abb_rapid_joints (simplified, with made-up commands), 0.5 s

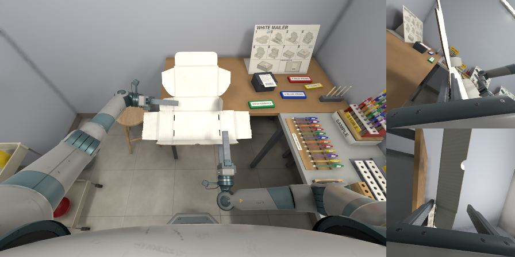R joints 24 32 -96 102 -84 -94 21, 497 -139 913, 96 0 28, -28 0 96, 105. L joints 44 20 -39 44 128 -83 -57, 679 75 942, -7 -100 -6, -70 0 72, 2. Torso joints 824. Base. Head -1 56. Camera 127 -1 1537, 56 -1 -83, -1 -100 0
T_ROB_R: MoveAbsJ [23.8,32.2,-96.1,101.7,-84.4,-93.6,20.9], v10, fine, tool0;
T_ROB_R: g_MoveTo 105.2;
T_ROB_L: MoveAbsJ [43.8,20.0,-39.3,43.9,128.2,-83.4,-57.1], v10, fine, tool0;
T_ROB_L: g_MoveTo 2.4;
Set_torso [824.1];
Set_base [0.0,0.0,0.0];
Set_head [-0.8,55.8];

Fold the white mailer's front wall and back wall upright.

T_ROB_R: MoveAbsJ [30.5,32.2,-93.0,100.6,-77.3,-87.4,21.7], v200, fine, tool0;
T_ROB_R: g_MoveTo 100.2;
T_ROB_L: MoveAbsJ [42.5,20.9,-38.4,47.4,127.4,-82.1,-60.3], v30, fine, tool0;
T_ROB_L: g_MoveTo 0.0;
Set_base [0.1,0.0,0.0];
